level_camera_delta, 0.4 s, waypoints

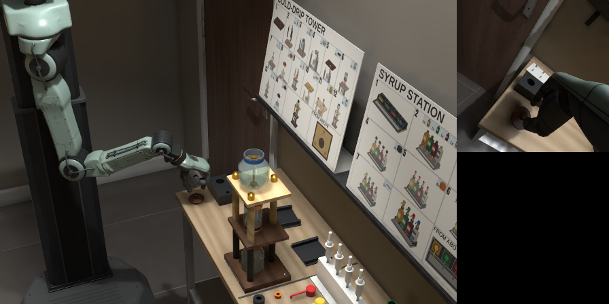R -134 1453 2050, 0 100 0, 93 0 37, 18, tips 19 30 149, 20 82 150, 8 53 90, -13 48 80. Base. Camera 1520, -1 54 84, 100 1 0

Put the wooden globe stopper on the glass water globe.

R499530500500501500499t500501500i500500500m500499500r500500500 B500500500
